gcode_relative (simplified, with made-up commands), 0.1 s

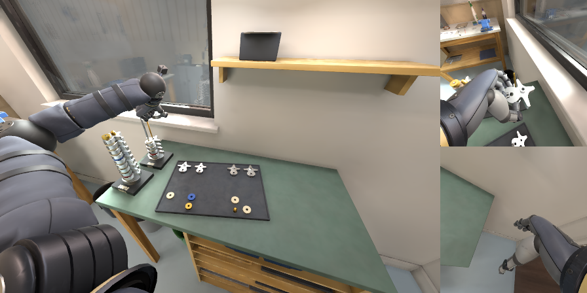R 515 -359 279, 0 0 -100, 100 0 0, 96, tips 15 -12 123, 21 106 124, 4 106 125, -13 107 122, -28 104 102. L 502 586 282, 49 14 -86, 31 -95 3, 23, tips 16 -20 107, 17 -73 107, 6 -45 63, -10 -43 56, -22 -42 50. Base. Head 30 36. Camera 126 44 559, 69 41 -59, 51 -86 0

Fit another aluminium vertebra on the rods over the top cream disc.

T2 G91 G1 X-6.3 Y20.3 Z1.3 A0.4 B0.1 C-0.7 S8.6
